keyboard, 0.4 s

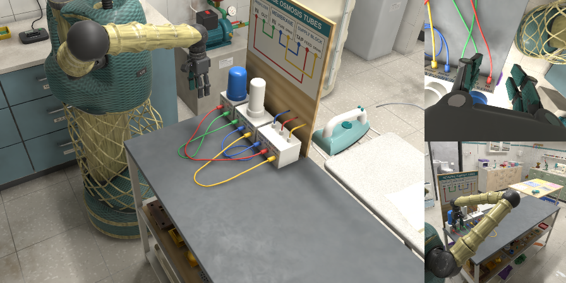R -46 955 1405, 3 100 -4, -51 5 86, 60. Camera 1122, 0 66 75, 100 -1 0

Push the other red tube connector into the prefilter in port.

> a26 r21 s15 i2 j1
